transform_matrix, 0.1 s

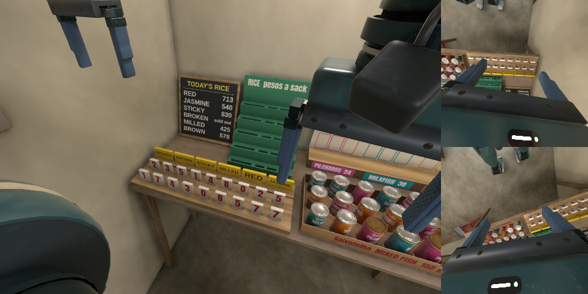R 288 3 471, 0 0 -100, 0 100 0, 110. L 326 407 534, 0 0 -100, 0 100 0, 110. Base. Head 30 37. Camera 105 43 632, 69 40 -60, 50 -87 0
right matrix: -1.000 0.000 0.000 0.288 0.000 1.000 0.000 0.003 0.000 0.000 -1.000 0.471; gripper: 0.110
left matrix: -1.000 -0.001 0.002 0.326 -0.001 1.000 -0.001 0.407 -0.002 -0.001 -1.000 0.534; gripper: 0.110
base: 0.000 0.000 0.000
head: 0.520 0.645

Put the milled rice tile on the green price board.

left matrix: -1.000 -0.001 0.001 0.327 -0.001 1.000 -0.001 0.407 -0.001 -0.001 -1.000 0.534
base: 0.008 -0.003 0.000
